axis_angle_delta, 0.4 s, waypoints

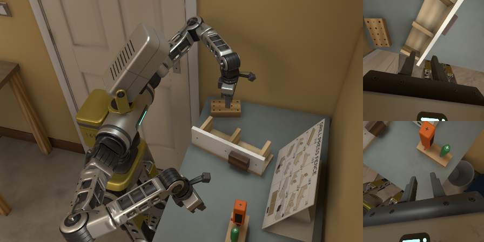R 395 -244 314, 30 30 -91, 71 -71 0, 31. L 390 249 318, 0 1 -100, 1 -100 -1, 36. Base. Camera 598 -909 1445, -24 65 -73, 96 29 -5

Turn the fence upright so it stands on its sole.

done
